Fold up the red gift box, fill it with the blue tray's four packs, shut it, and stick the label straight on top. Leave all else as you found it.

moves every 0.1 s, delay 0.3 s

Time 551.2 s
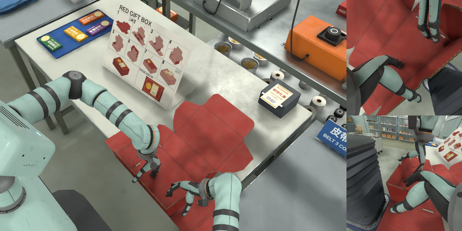C551 R502753360453580462442504581074t512497605i517585605m504583605e523719288 L474757385454578458442438448080t513509603i518411604m503411606e420690432

Lt500494501
Lt500496500m501489497
Lt500498499
hold
Lm501488498
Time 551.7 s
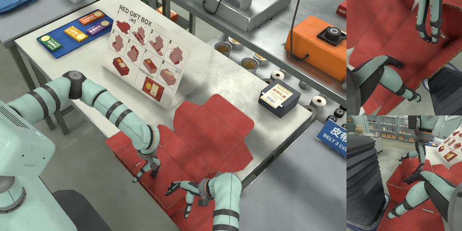C551 R502753360453580462442504581081t512489603i517586605m503589605e523719288 L474757385454578458442438448080t513508603i518411604m503411606e420690432

Lm501487498
hold
R500498501 Lm501486498
R505490504
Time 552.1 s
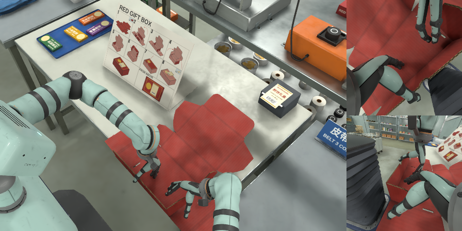C551 R502753360453580462442504581081t512489603i517586605m503590605e523719288 L474757385454578459442438448080t513507602i518411604m503412605e420691432

R510482507501501501500
R510480501503505502500e503497493 Lm501485497
R507482491506510503500e498505476 Lt500499501
R504488484508514504500e494510464 Lm501484497
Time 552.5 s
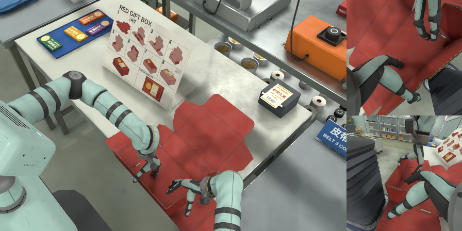C551 R503751361453580462442504581081t512489603i517586605m503590605e524718289 L474757385454579459441438447080t513507602i518411604m503412605e420691432

R501492481509515505500
R500496481509515505500 Lm501484496
R499499482509515505500 Lm501483496
R497502482509515506500 Lt501497500
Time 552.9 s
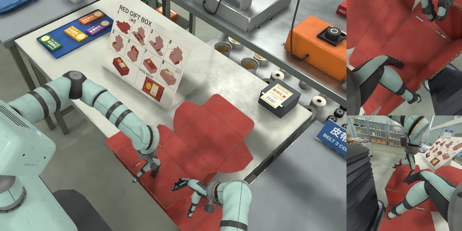C551 R506744358444580479456493590081t512490603i517586605m503590605e524719280 L475757385454579459441438447080t513509602i518411604m504412605e420690432

R496503482509515505500
R495505483508515505500 Lm501483496
R494507484508515505500
R494510485508515505500 Lm501482496
